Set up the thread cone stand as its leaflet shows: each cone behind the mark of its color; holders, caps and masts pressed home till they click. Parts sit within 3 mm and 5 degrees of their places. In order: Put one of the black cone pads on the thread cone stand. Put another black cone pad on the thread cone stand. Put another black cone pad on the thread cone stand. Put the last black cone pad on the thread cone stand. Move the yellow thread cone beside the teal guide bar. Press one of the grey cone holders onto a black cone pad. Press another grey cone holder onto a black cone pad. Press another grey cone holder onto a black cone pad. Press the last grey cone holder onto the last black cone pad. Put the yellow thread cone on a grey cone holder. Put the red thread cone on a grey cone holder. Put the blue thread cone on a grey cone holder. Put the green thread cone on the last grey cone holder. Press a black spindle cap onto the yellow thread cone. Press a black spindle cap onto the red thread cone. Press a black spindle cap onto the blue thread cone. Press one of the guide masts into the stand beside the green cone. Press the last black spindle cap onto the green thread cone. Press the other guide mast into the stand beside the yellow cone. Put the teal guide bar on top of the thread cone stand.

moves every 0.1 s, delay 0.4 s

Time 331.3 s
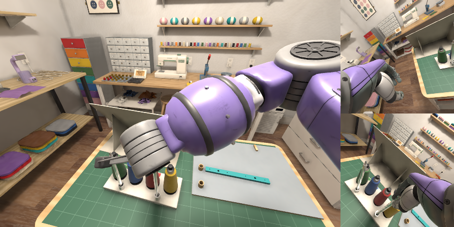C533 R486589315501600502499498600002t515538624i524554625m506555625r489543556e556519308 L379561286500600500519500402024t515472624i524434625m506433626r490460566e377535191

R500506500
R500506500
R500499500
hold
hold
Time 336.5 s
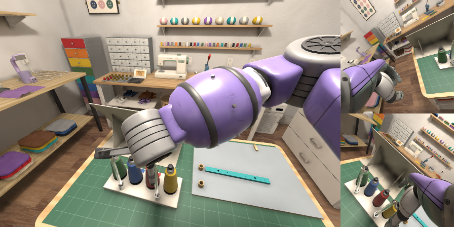C533 R486584316500600501499499600070t515490623i516605624m506544578r490540566e558516307 L379561286500600500519500402024t515472624i524434625m506433626r490460566e377535191

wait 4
R502501501t500502501i500498501
R512506503t500511502i500487502
R524513506500501500500t500515501i499482497
R536519510500503500500t500513498
R542523512500503500500t500509494i500490488e538512491
R545524512500504500500t500509488i501489486 Le500500500
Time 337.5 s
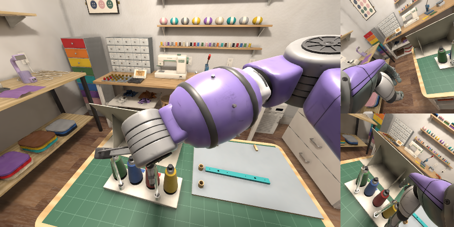C533 R487584316500600501499499600071t515488623i516605624m506543575r490540566e558516307 L379561286500600500519500402024t515472624i524434625m506433626r490460566e377535191

R545524513500504500500t501510485i502489489
R545526512500504500500t501510488i501492495
R546524513501504500500i500498499e537512480
R547525513500505500500i500497500
R546524513500505500500t500504500i500499500
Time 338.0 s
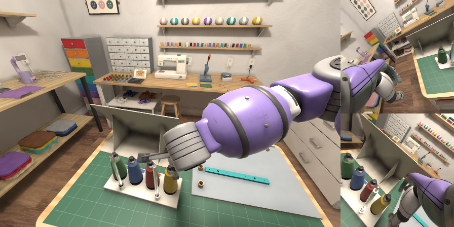C533 R505595321500600501503499600038t515509618i515580613m506543575r490540566e575523304 L379561286500600500519500402024t515472624i524434625m506433626r490460566e377535191

R545525512500505500500t500503500i501496499m500500499
R546526513500505500500t500501500i500499500e530519473
R546525513501504500500t500500499i500498499
R546524513501504500500t500505498i500495498m500500498r500500498
R546524513500504500500t500501500i500501500m500500501r500500501e519515475
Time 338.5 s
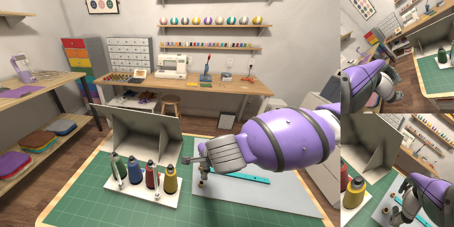C533 R531609328500600500512500599023t516520607i517572608m506543575r490540566e599532290 L379561286500600500519500402024t515472624i524434625m506433626r490460566e377535191

R545524513500504500500t500501501m500500501r500500501e516512478
R542523511501503500500e511508483
R536519510501503500500e507503489
R527514508
R519510506
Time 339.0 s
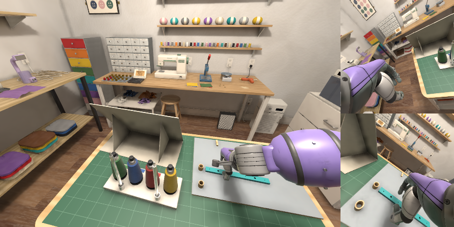C533 R553621335500600501519499598017t516523605i517568607m506543573r490540565e609539279 L379561286500600500519500402024t515472624i524434625m506433626r490460566e377535191

R510506503
hold
hold
hold
hold
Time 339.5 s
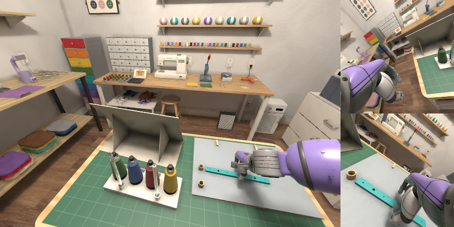C533 R571630339500600501523499597020t516523607i517571608m506543574r490540566e613541273 L379561286500600500519500402024t515472624i524434625m506433626r490460566e377535191

R500510500
R500520500
R500523500
R500518500
R500510499
R500503499
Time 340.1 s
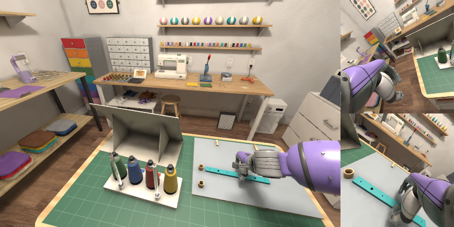C533 R571632339500600501523499597020t516523607i517571608m506543574r490540566e613541274 L379561286500600500519500402024t515472624i524434625m506433626r490460566e377535191

Rt501499500
R500501500t501503500i500497500
Rt501508500i501492500
R500502500t501509500i501493500
Rt500503499i500498499m500500499r500500499
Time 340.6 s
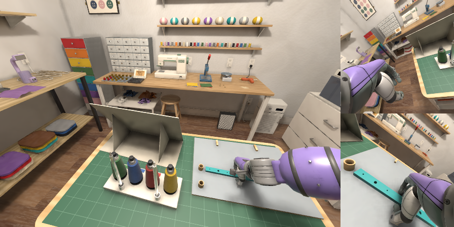C533 R571639339500600501523499597019t516523606i517571607m506543574r490540566e611544276 L379561286500600500519500402024t515472624i524434625m506433626r490460566e377535191

Rt501505498i501495498m500500497r500500497
Rt501507497i501493497
Rm500500497r500500497
Rt501509497i501492497m500500497r500500497
Ri501491497m500500497
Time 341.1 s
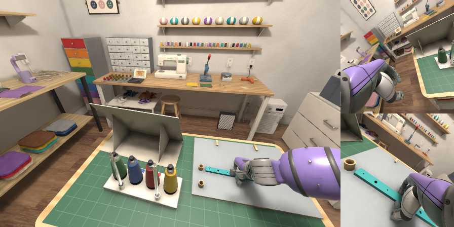C533 R571640339500600501523499597009t517530605i518565606m506543573r490540565e611545276 L379561286500600500519500402024t515472624i524434625m506433626r490460566e377535191

Rm500500497r500500497
Rm500500497
Ri502491496m500500497r500501497
R500502500
Rm500501497r500501498
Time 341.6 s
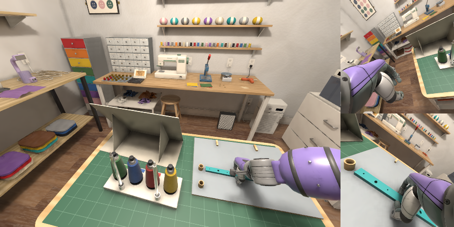C533 R571639339500600501523499597008t517531606i518564607m506543568r490540560e611545276 L379561286500600500519500402024t515472624i524434625m506433626r490460566e377535191

hold
R500500500
R498493501m500501499r500501499
R494482501
R485471500
R476465498e499488503
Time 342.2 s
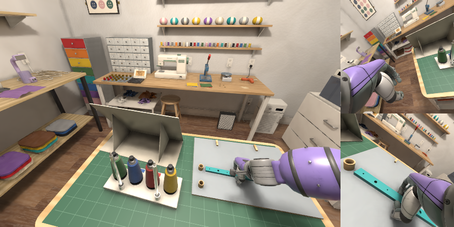C533 R571639339500600501523499597008t518531606i518564607m506544563r490542557e611545276 L379561286500600500519500402024t515472624i524434625m506433626r490460566e377535191

R466462496e495487509
R460462494e491488514
R457464493
R455466492
R452467491500501500500
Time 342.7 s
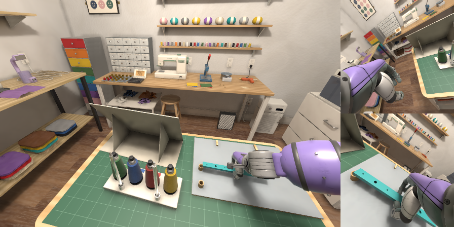C533 R563627339500600501523499597009t518531606i518564607m506545562r490543556e611540277 L379561286500600500519500402024t515472624i524434625m506433626r490460566e377535191

R452469491e473487529
R451470491e468486530
R453471490e465487528
R452471490e461485527
R452470490e457483525
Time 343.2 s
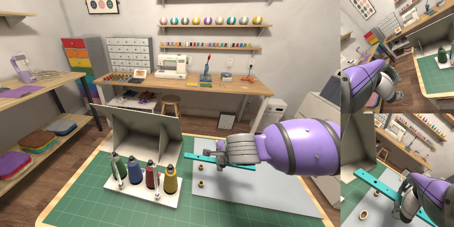C533 R543610335500600502524498597009t518531606i518564607m506545562r490543556e604536286 L379561286500600500519500402024t515472624i524434625m506433626r490460566e377535191

R452471491e455485522
R452471491e454483518
R451470490499500500500
R450471490
R450477489
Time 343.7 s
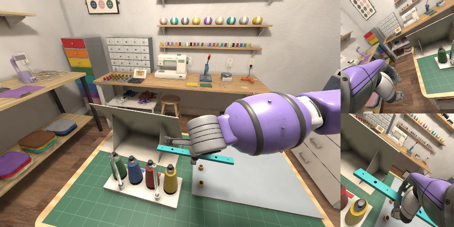C533 R514592329500600502524498597009t518531606i518564607m506545562r490543556e580527303 L379561286500600500519500402024t515472624i524434625m506433626r490460566e377535191

R448476490e447485505
R452482490e450486501
R456490491e453483497
R466501493e464490497
R476511495e474500498
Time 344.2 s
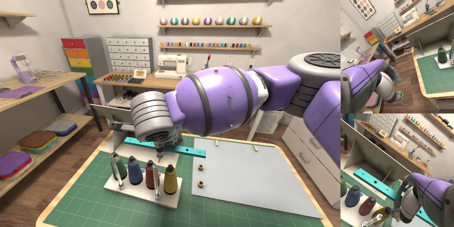C533 R488579324500600501524499597009t518531606i518564607m506545562r490543556e553520309 L379562286500600500519500402024t515472624i524434625m506433626r490460566e377535191

R488518498
R494518500
R498512500
R500505500
hold
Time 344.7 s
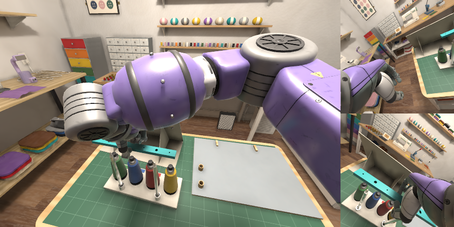C533 R470578320501600501524499597009t518531606i518564607m506545562r490543556e536517308 L379561286500600500519500402024t515472624i524434625m506433626r490460566e377535191

hold
R500500500500501500500
hold
hold
hold
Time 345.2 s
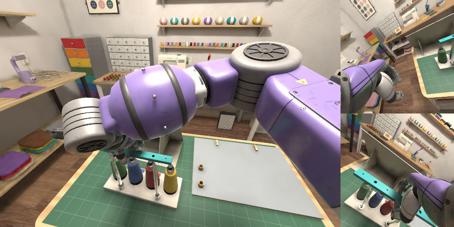C533 R469582320500600501524499597009t518531606i518564607m506545562r490543556e535519308 L379561286500600500519500402024t515472624i524434625m506433626r490460566e377535191

R500502499
R501504499500500501500
R501506500
R501506500500501501500
R500506500
R500506500
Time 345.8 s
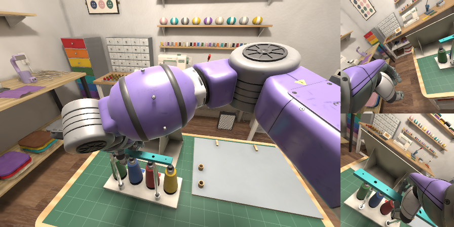C533 R469583320500600501525499597009t518531606i518564607m506545562r490543556e535519308 L379561286500600500519500402024t515472624i524434625m506433626r490460566e377535191

R500505500
R500505500
R500506500
R500506500
R500506500
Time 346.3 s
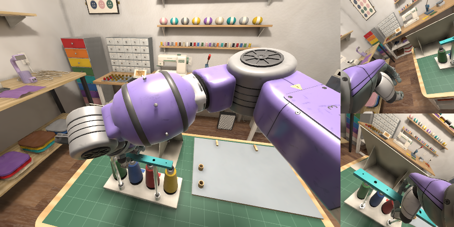C533 R469586320499600501526499597009t518531606i518564607m506545562r490543556e535521308 L379561286500600500519500402024t515472624i524434625m506433626r490460566e377535191

R500506500
R500505500
R500505500
hold
R500500500
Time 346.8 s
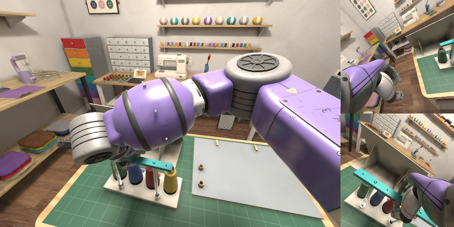C533 R469589320499600501526499597009t518531606i518564607m506545562r490543556e535523309 L379561286500600500519500402024t515472624i524434625m506433626r490460566e377535191

R500499500
hold
hold
hold
hold
Rt501507497i501493497
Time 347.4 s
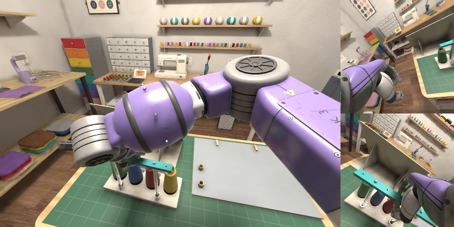C533 R469590320499600501526499597009t518531606i518564607m506545562r490543556e535524309 L379561286500600500519500402024t515472624i524434625m506433626r490460566e377535191

Rt500502499i500498499
R500499500t500499500i500501500
Rt500498500
Rt500497501i500502500
Rt500497500i500502500
Rt499494500i499505500m500499502r500499502
Rm500499505r500499505
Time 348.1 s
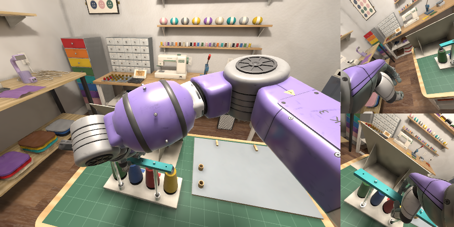C533 R469590320499600501526499597009t518531606i518564607m506545562r490543556e535524309 L379561286500600500519500402024t515472624i524434625m506433626r490460566e377535191

Rm500500506r500498506
Rm500500506r500499506
Rm500500506r500499505
Rm500499505
hold
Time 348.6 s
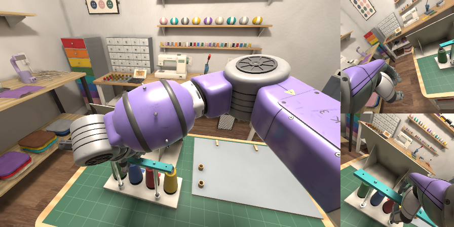C533 R469590320499600501526499597019t517523606i517570607m506544566r490541560e535524309 L379561286500600500519500402024t515472624i524434625m506433626r490460566e377535191

hold
R503489499
R505477497
R507470491
R506471483
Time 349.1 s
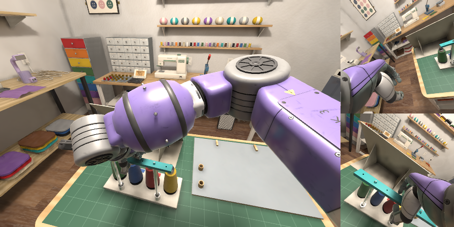C533 R469590320499600501526499597019t517523606i517570607m506544574r490540565e535524309 L379561286500600500519500402024t515472624i524434625m506433626r490460566e377535191

R505471477e502477494 Le500499500
R505473475e500468491
R504477476e499471491
R503484481e497477491
R501492490
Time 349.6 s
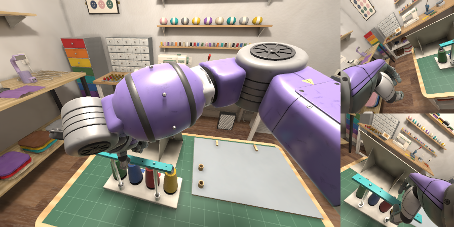C533 R471579316499600501526499597019t517523606i517570607m506544574r490540566e538518308 L379561286500600500519500402024t515472624i524434625m506433626r490460566e377535191

R500498497
hold
R500500500
hold
hold
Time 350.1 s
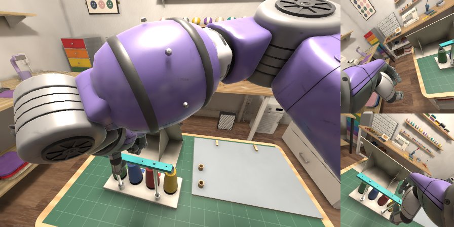C533 R473568306499600501526499597019t517523606i517570607m506544574r490540566e537505304 L379561286500600500519500402024t515472624i524434625m506433626r490460566e377535191

hold
hold
hold
hold
hold
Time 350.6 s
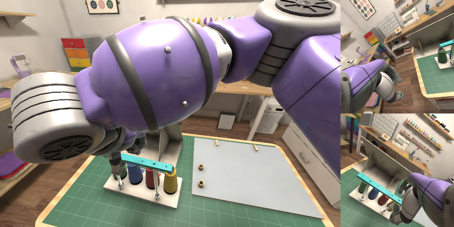C533 R473568306499600501526499597019t517523606i517570607m506544574r490540566e537505304 L379561286500600500519500402024t515472624i524434625m506433626r490460566e377535191

hold
hold
hold
hold
hold
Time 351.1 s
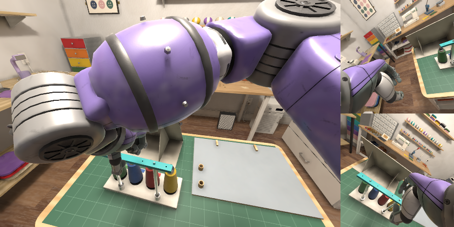C533 R473568306499600501526499597019t517523606i517570607m506544574r490540566e537505304 L379561286500600500519500402024t515472624i524434625m506433626r490460566e377535191

done
